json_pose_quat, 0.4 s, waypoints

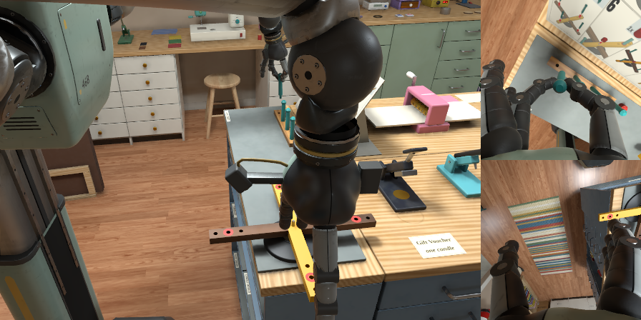R 483 -379 1205, 0 -1 -100, 0 100 -1, 126, tips 0 -75 145, 23 74 147, 0 74 147, -23 74 147. L 559 663 1038, 21 15 -97, 58 -81 0, 7, tips 0 12 144, 23 -84 142, 0 -12 146, -23 -79 145. Base. Camera 401 -687 1544, 0 84 -54, 100 -1 -2
{"right": {"position": [0.483, -0.379, 1.205], "rotation": [0.002, -0.001, 1.000, -0.006], "gripper": 0.126, "thumb": [0.000, -0.075, 0.145], "index": [0.023, 0.074, 0.147], "middle": [0.000, 0.074, 0.147], "ring": [-0.023, 0.074, 0.147]}, "left": {"position": [0.559, 0.663, 1.038], "rotation": [0.041, -0.943, -0.304, -0.125], "gripper": 0.007, "thumb": [0.000, 0.012, 0.144], "index": [0.023, -0.084, 0.142], "middle": [0.000, -0.012, 0.146], "ring": [-0.023, -0.079, 0.145]}, "base": [0.000, 0.000, 0.000]}

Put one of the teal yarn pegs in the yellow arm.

{"right": {"position": [0.483, -0.380, 1.205]}, "left": {"position": [0.557, 0.580, 1.082], "rotation": [0.033, -0.960, -0.247, -0.125], "gripper": 0.000, "thumb": [0.000, -0.016, 0.126], "index": [0.023, -0.080, 0.145], "middle": [0.000, 0.031, 0.114]}}
